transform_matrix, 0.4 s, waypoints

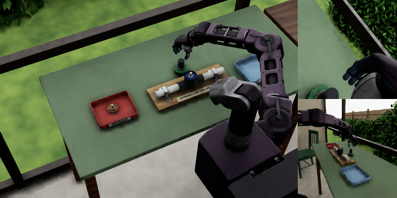R 646 -215 100, 0 -1 -100, 97 26 -1, 38, tips 13 14 104, 18 65 105, 3 65 105, -11 65 102, -23 67 92. Base. Camera -408 508 1388, 55 -30 -78, -49 -87 -2
matrix: -0.255 0.967 -0.004 0.646 0.967 0.255 -0.008 -0.215 -0.007 -0.006 -1.000 0.100; gripper: 0.038; thumb: 0.013 0.014 0.104; index: 0.018 0.065 0.105; middle: 0.003 0.065 0.105; ring: -0.011 0.065 0.102; little: -0.023 0.067 0.092
base: 0.000 0.000 0.000

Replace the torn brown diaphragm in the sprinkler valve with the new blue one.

matrix: -0.255 0.967 -0.004 0.645 0.967 0.255 -0.008 -0.215 -0.007 -0.006 -1.000 0.052; middle: 0.004 0.065 0.105; little: -0.023 0.066 0.092
